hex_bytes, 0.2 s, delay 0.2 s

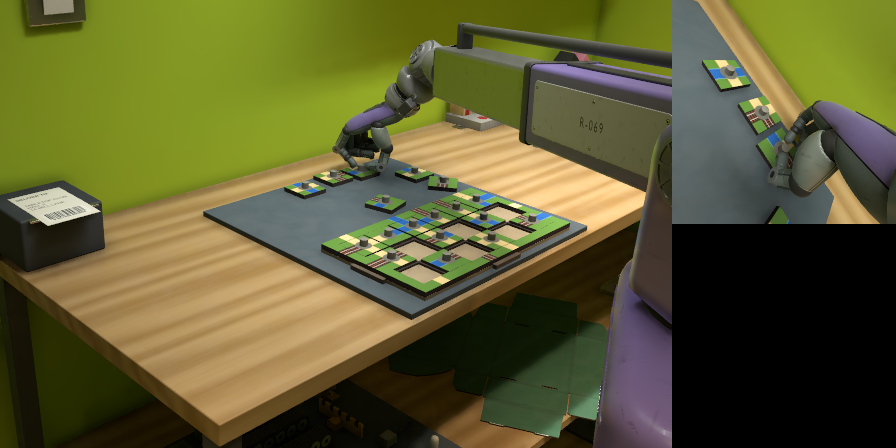R 66 501 1401, 0 100 0, -93 0 37, 3, tips 18 32 104, 18 64 105, 6 36 87, -8 31 78, -18 32 70. Camera 517, 2 40 92, 100 -4 0

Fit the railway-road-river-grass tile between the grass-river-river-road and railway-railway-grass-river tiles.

800800800800800800FFF80082D8017FE80A802800800800800800800800800800
